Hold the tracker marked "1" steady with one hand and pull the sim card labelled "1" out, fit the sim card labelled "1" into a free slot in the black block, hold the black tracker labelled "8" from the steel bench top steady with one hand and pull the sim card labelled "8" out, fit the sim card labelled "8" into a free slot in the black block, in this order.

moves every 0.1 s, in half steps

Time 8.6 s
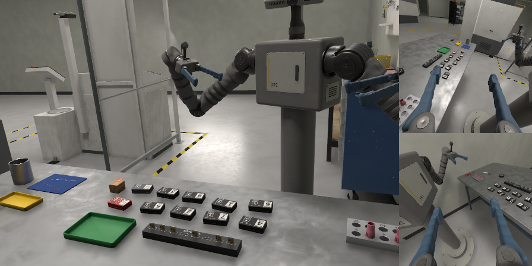C517 R510540574562536430424503435124e494586660 L605543466406528518517494598124e691591497

L500500500500500500460
L488504495500500500460
L471510486499500498460
L448520477498498497500
L428526468500498496460
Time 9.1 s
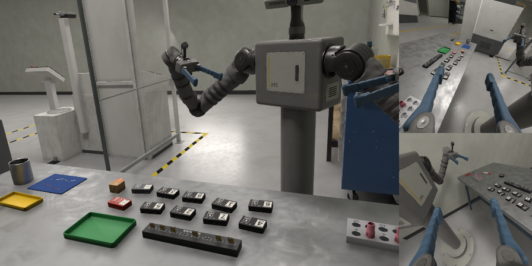C517 R510540574562536430424503435124e494586660 L601544464406528518517494598095e690591496

L407534459499498494460
L391540452499496494460
L377548446498496492460e455490443
L364552440498494492460
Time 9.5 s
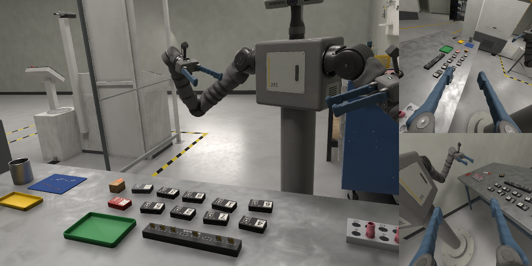C517 R510540574562536430424503435124e494586660 L586550457407532517516494598052e686589489

L352558435497494490460
L344562431497494490462e420486429
L339566429495494491500e404488430
L333570428495494491500e389492435
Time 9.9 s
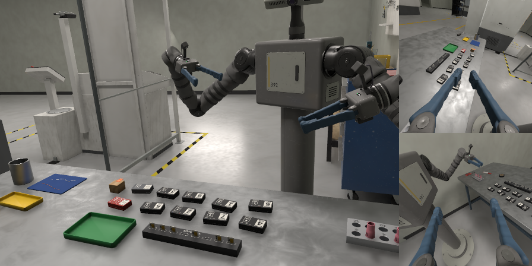C517 R510540574562536430424503435124e494586660 L562559447408537515514494599006e674586477

L330572425496492489500e375492440
L330574425496492489500e363492447
L330576425495492487500e355492457
L333576428495492487500e351488466
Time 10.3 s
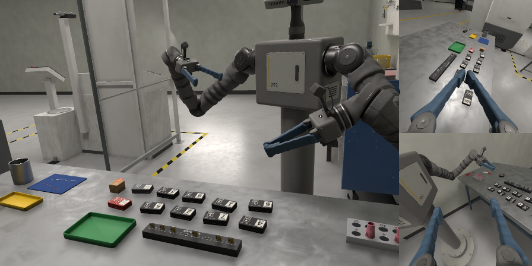C517 R510540574562536430424503435124e493586660 L536570435410542512511495599002e654585468

L337576430495492487500e351484473
L344576433495492487500e351478482
L353576437495492487500e358474490
L365576442494492485500e364468496
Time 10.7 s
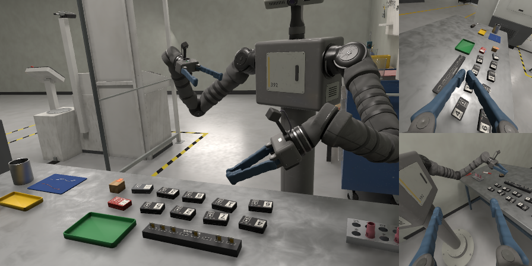C517 R510540574562536430424503435124e494586660 L512582425413548509508496600002e631582464

L380574449494492485500e374464501
L394570457494492485500
L415566466494492485500
L437564474493492483500
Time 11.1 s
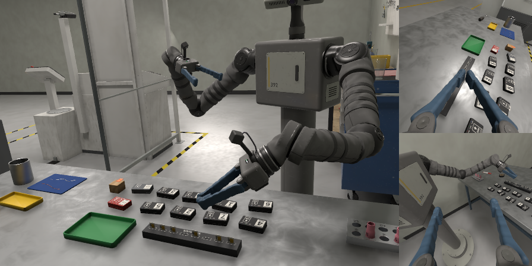C517 R510540574562536430424503435124e494586660 L496592418416554506505498600002e613576465

L459550482495492487500
L478532490497494490500
hold
hold
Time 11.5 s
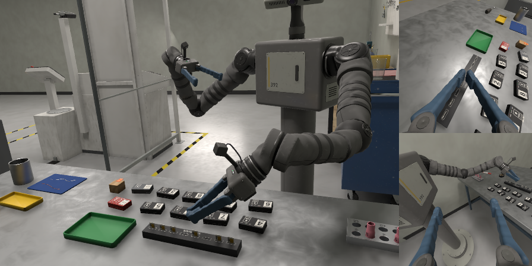C517 R510540574562536430424503435124e494586660 L490599415420560502502500600002e607573465

hold
hold
L496504500
L477528500
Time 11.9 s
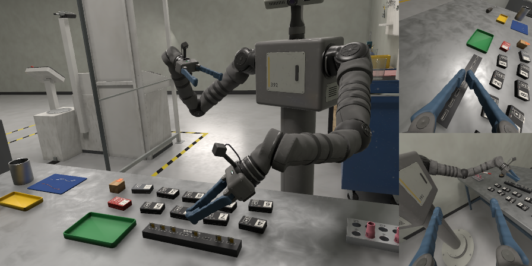C517 R510540574562536430424503435124e494586660 L490600415420560501501500600002e606573465

L457554502
L455560503
L467550503
L485536502
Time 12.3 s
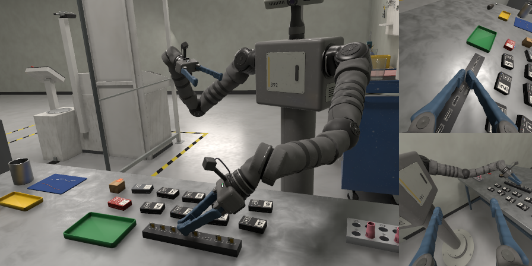C517 R510540574562536430424503435124e494586660 L484608415420560502502500600002e600572468

L497528502
L501520513
L505514525
L508514534
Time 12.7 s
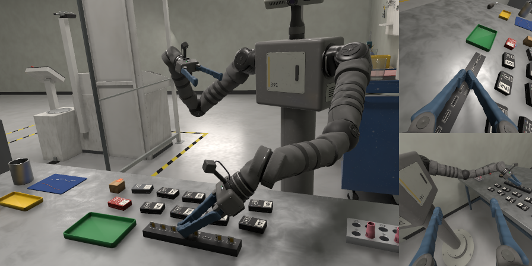C517 R510540574562536430424503435124e494586660 L483609416420560501501500600000e600574469

L510514541
L511514542e527540515
L511514542
L507514533
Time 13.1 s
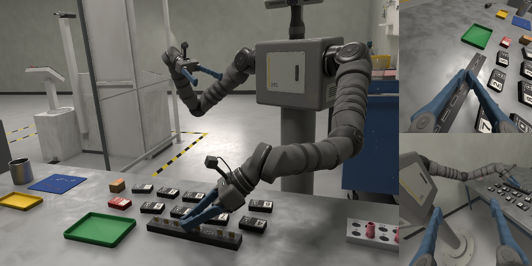C517 R510540574562536430424503435124e494586660 L485609423420560500501501600000e604579470

hold
hold
hold
hold
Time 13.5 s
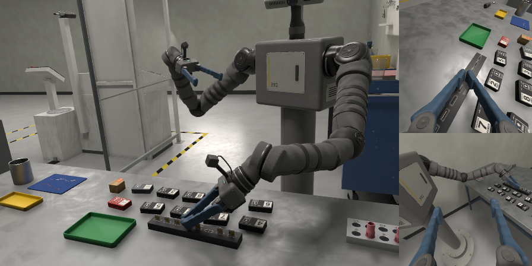C517 R510540574562536430424503435124e494586660 L485609424420559501501501600001e605581471

hold
hold
R501508481500502504460 L500500504501500497513
R502518460501504509460 L502486503
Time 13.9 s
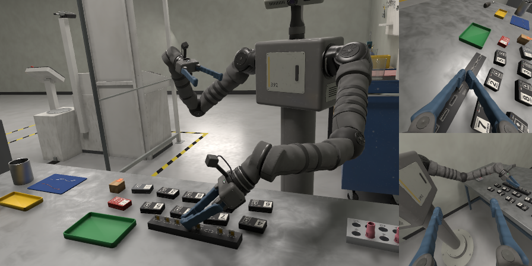C517 R510540573561537430424502435124e494586659 L485609424420560501501500600001e605581471

R504530435500504516460 L509466504
R505538416500504523460 L514448501
R506546399497504532465e477494456 L522452501500506500500
R506554383496502537500e472492444 L525464504501514502492
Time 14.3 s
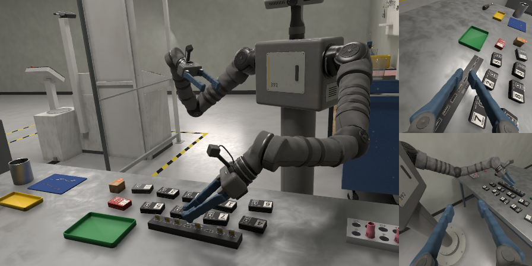C517 R511545562556543429423495436063e491585655 L487604425420560501501500600014e608579469

R507560369493498548500e467488431 L532472512501524502500
R510566358493494555500e463482420 L542476517501532502500
R511572348491488565500e459474406 L553478525501538502500
R510578342489480573500e459466392 L562482531501540502500
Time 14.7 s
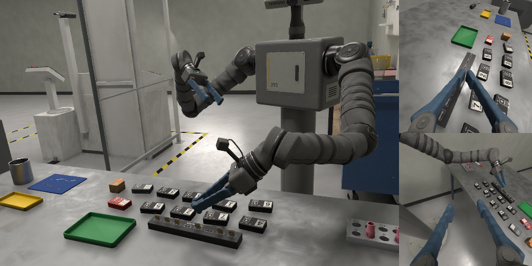C517 R512557538544556429432469434060e485582643 L494599427421560515518500598002e612577466

R511584334490472582500e459458378 L569486536501540502500
R510588333494462589500e461448365 L574490540501540502500
R510590330497452594500e468436352 L576494544501542502500
R510592333499442598500e476424343 L578498543503542501500
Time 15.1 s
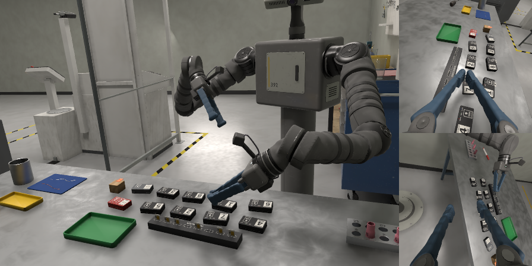C517 R514570512529570435468443424060e479575623 L505598433425559531539501592002e619575462

R509594335504434599500e487414337 L576502544503544501500
R508594343510426598500e500406332 L573506543503544501500
R507592353517420594500e516400331 L563508537503544501500
R505588365524418585500e533398333 L553512532501544502500
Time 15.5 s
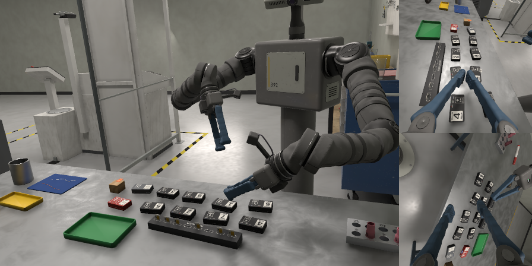C517 R516585488513585448529447420060e478562598 L516599440434559547559500581002e624573460

R504582382530420575500e548400343 L536512523501538502500
R503576401534422566500 L524510514501532502500
R502568420538430554500e570402365 L514506508
R499560438539438544500e580410378 L506502503502512499500
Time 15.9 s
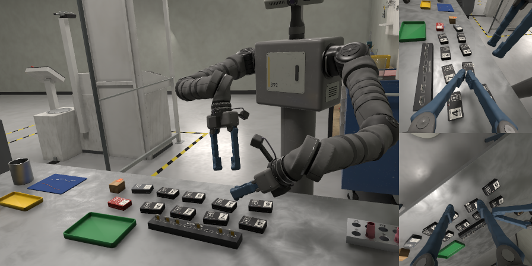C517 R517597473500595468572478435060e486547574 L520600442442558558571500571002e622569458

R498550457540452533500
R497540474536464523500
R497526488526478513500
hold
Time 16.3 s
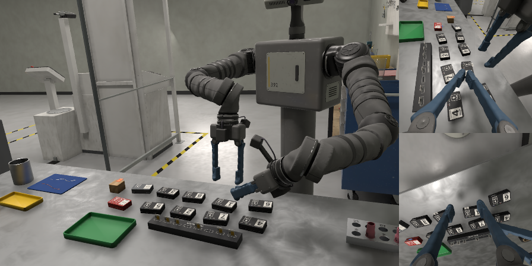C517 R516603469493599485585498448060e498537559 L520600442443558559572500570002e621568458

hold
hold
R502500499501500502500
hold
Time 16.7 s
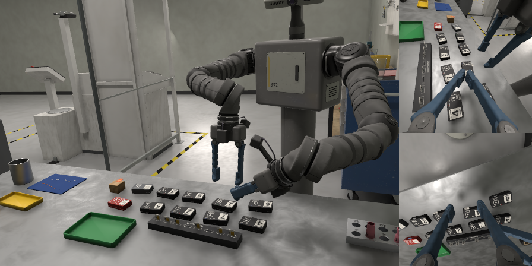C517 R516604468492599487586500449060e499537558 L520600442443558559572500570002e621568458

hold
R497520495500500500464 L479516524
R494540490 L456530548
R491556484 L438542568501502502500
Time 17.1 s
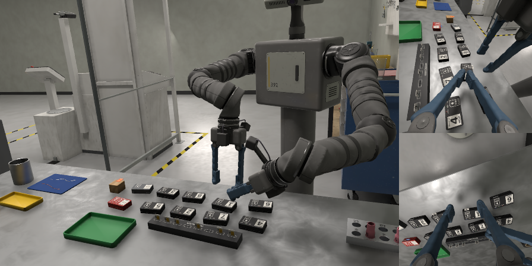C517 R516607468492599487586500449060e500538557 L516603446443558559572500569002e619569459

R489560481500502500500 L433546571
R490550483 L448540558
R489536485 L465536539
R492522486 L484532521
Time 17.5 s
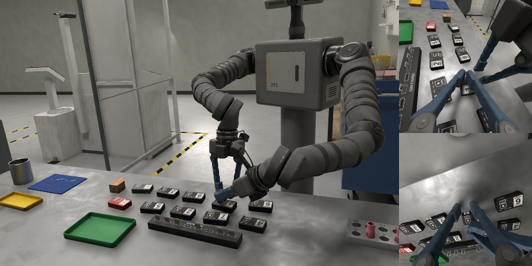C517 R514614465492599487586500448024e504542555 L509609455443557560572500569002e615574463

R494516490498500501500 L493528508
R496512493 L500526504
R498510497 L501526502
L504528502
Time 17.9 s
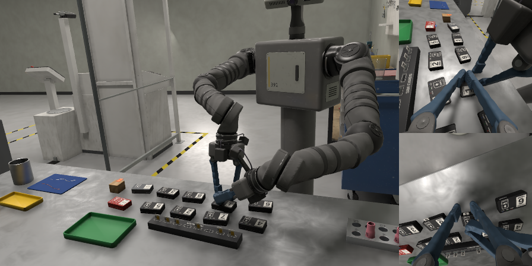C517 R514616464492599487586500448024e505543554 L508610455443556560572501569000e614575464

hold
R499504498
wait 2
R495502496
R493500492
hold
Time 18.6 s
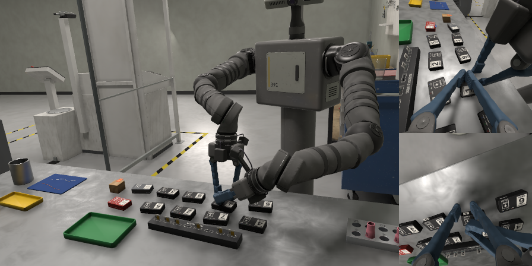C517 R513616464492599487585500448024e505543554 L508610455442556560572501569000e614575464

R494502494
hold
hold
R496502498500500500485
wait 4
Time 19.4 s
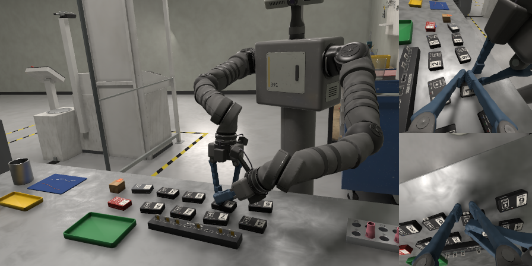C517 R513616463492599487586500449020e506543554 L508610455442556560572501569000e614575464

hold
R498500497
hold
R500500500
R505500509
R507500512
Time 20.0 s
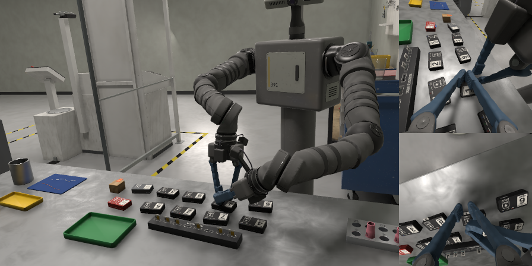C517 R513616464492599487586500448013e505543554 L508610455442556560572501569000e614575464

R507500512
R504500507500500500510
R502500503500500500506
hold
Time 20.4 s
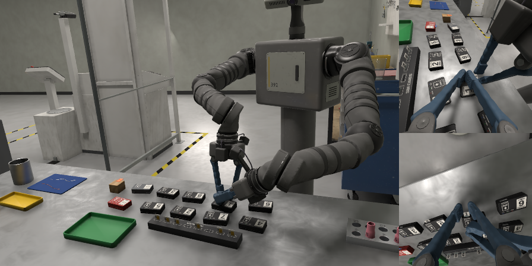C517 R514616465492599487586500448014e504543555 L508610455442556560572501569000e614575464

hold
hold
R499502498
R498502497
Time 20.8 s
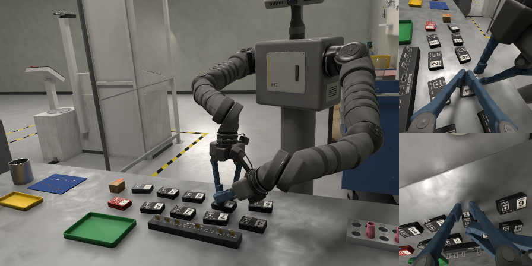C517 R514616465492599487586500448020e504543556 L508610455442556560572501569000e614575464

R496500493
R495500491
R495502491
hold
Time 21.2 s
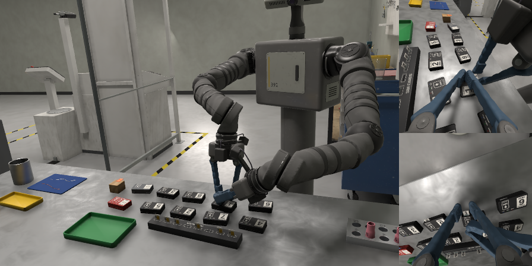C517 R514616464492599487586500448020e504543555 L508610455442556560572501569000e614575464

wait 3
R499502498500500500490
R499502498500500500490
R499502498500500500490
hold
hold
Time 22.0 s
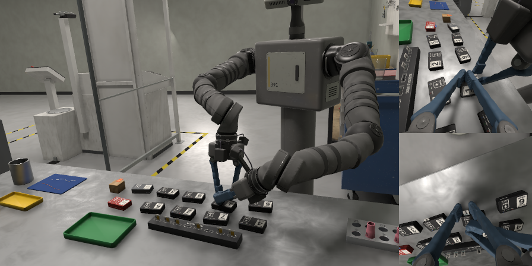C517 R514616464492599487586500448017e505543555 L508610455442556560572501569000e614575464

R500502500500500500493
R502502503
R506500510
R510500517
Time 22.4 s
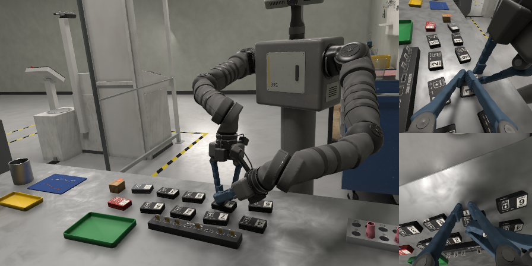C517 R514616465492599486586500448014e504543555 L508610455442556560572501569000e614575464

R513500523
R512500521
hold
hold
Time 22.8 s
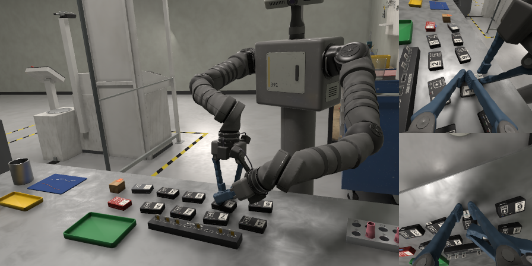C517 R516616468492599486586500448014e501543557 L508610455443556560572501569000e614575464

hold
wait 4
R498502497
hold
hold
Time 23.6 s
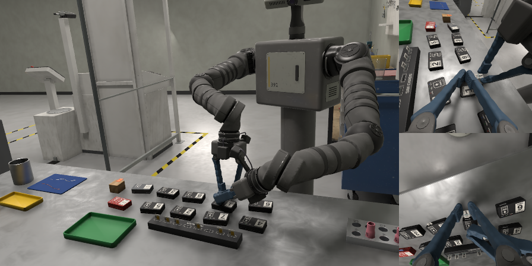C517 R516616468492599487586500448014e501543557 L508610455442556560572501569000e614575464

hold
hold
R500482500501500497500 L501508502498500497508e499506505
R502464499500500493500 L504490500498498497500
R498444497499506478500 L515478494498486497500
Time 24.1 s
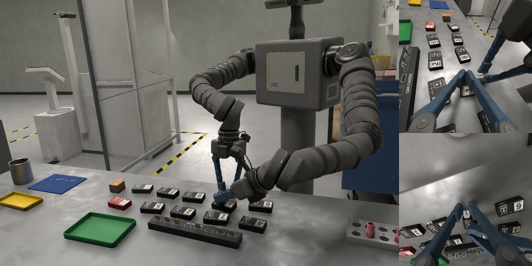C517 R516615468492599487586500448014e501542557 L508610455443557559572501569000e614576464

R493438492499516462500 L529464486501474497500
R488438486496526445500 L551450480500460500500
R484442479493536432500 L571442482501454502500
R478448474489542421500 L589434490501450502500
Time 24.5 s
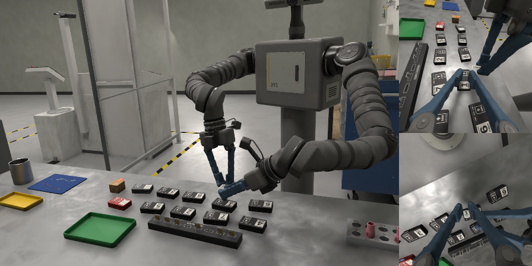C517 R515606466511598485579482441014e498541559 L513605454436558550562500578014e628581464

R472450468485548414500 L600430498501452502500e645534523
R464454458481554407500 L602430505501458502500e634524524
R459454452479558404500 L598436510501464502500
R455456443473560398500 L586444513503472501500
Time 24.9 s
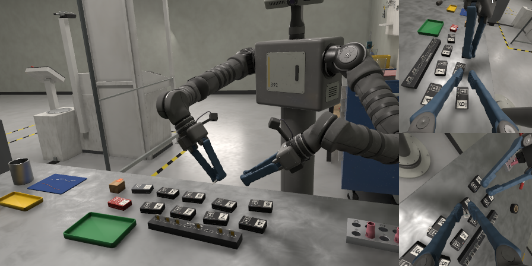C517 R511598461548583471545448427014e497547562 L528595453425557532540501592014e650585467

R451456436468564396500 L570456513502478499500
R443458429460566394500 L547472510
R435458424454570393500 L525486507500494500500
R430460418449576396500 L510494501
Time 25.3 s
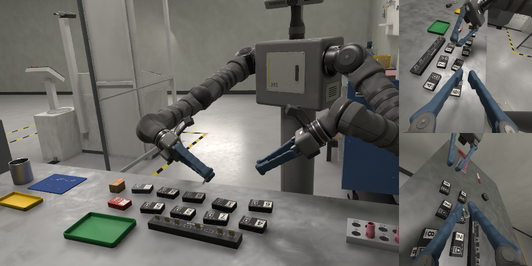C517 R503590450569535436478426436014e499557563 L539588455422558523528500596014e660585469

R428464415448582398500
R427468413455592401500
R428470415467600403500
R428484424491602408500e639650524
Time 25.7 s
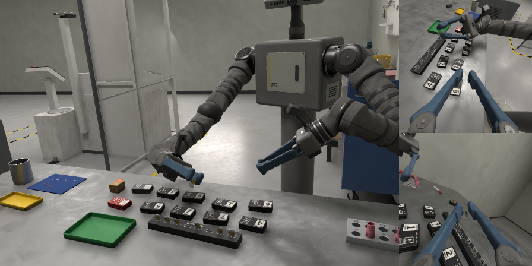C517 R493584436539485409422442476014e510575566 L539588455421557523528500596014e660585470

R430492439510596413500
R445498453517580418500
R465496460515564422500e551532501
R494496462512544433500
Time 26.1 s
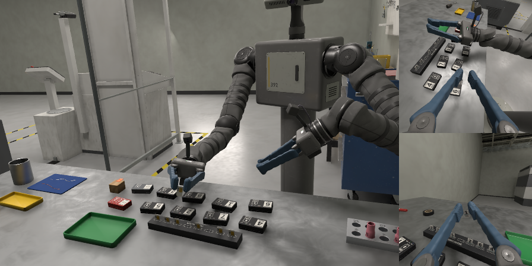C517 R485584428494485401403478510014e526589567 L539588455421557523529500596014e660585469

R516508463514524448500
R527526466516508460500
R530540469522502471500
R530550471529500479500
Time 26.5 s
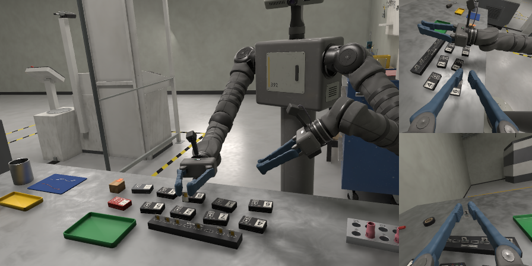C517 R488586421477498403403507523014e517584567 L539588455421557523529500596014e660585470

R527554475537504483500
R525556479542508489500
R526554481544512493500
R530550480546516496500
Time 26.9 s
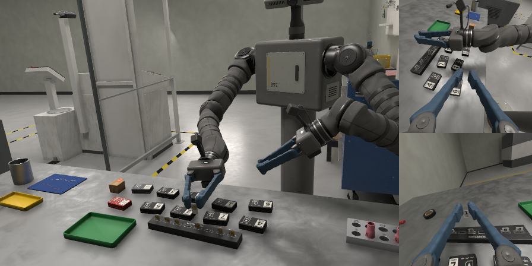C517 R492593418474517405404509527014e509570562 L539588455421557523529500596014e660585469

R534546483545520497500
R533540485543522498500
R529534490538522499500
R520522495
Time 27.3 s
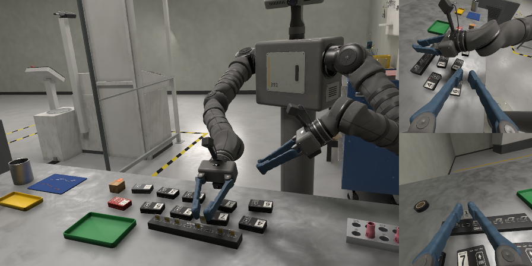C517 R497600415465537414408502539014e516560553 L539588455421557523529500596014e660585469

hold
hold
hold
hold
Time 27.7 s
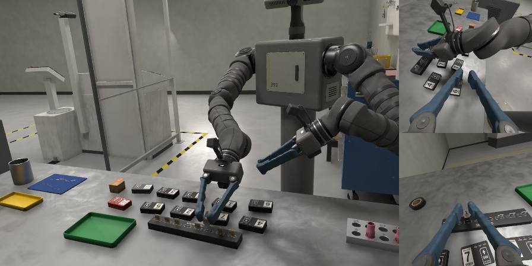C517 R498601415462543418409500542014e519558550 L539588455421557523529500596014e660585469

hold
hold
hold
R501500502
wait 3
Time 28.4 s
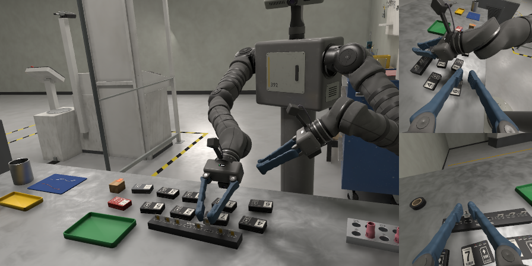C517 R499601415462543418409500542014e519558551 L539588455421557523529500596014e660585470

R500512500500502500500
R500522500
R500528500
R500524500
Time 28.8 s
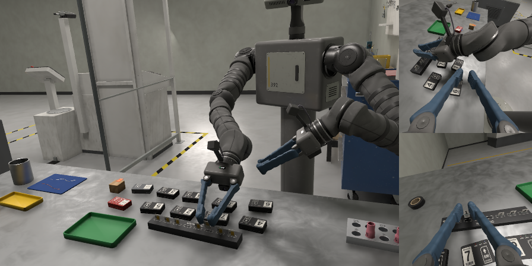C517 R498604415461543418410500543014e520559550 L539588455421557523529500596014e660585470

R500518500
R500512500
hold
hold
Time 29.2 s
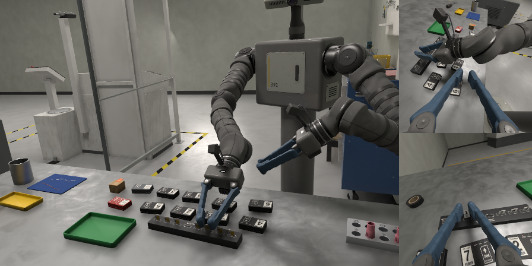C517 R499605415461542418410500543014e522560550 L539588455421557523529500596014e660585469

hold
R499504503
R500502504
R501502506
R501504506
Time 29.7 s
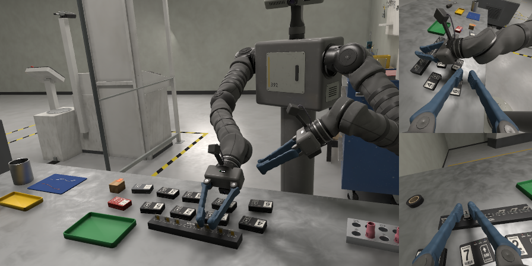C517 R499605415461542418410500543014e521560550 L539588455421557523529500596014e660585470

R501504506
R503504505
R502504508492500502500
R503502510483500507500
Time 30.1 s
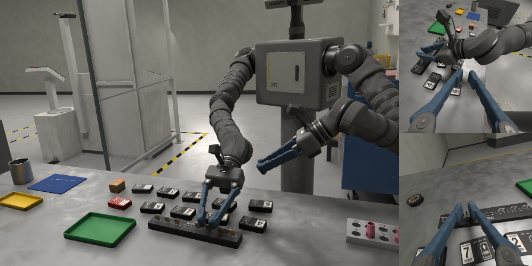C517 R499606416461541418410500543014e520561551 L539588455421557523529500596014e660585470

R503500510473500513500
R505500509468500516500
R506500506473500513500
hold
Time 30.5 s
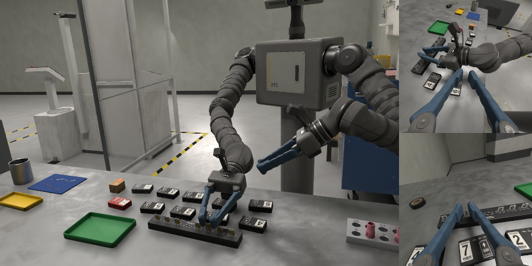C517 R500606418458526413410500543014e519568555 L539588455421557523529500596014e660585470

hold
hold
hold
hold
R501502502494500501500
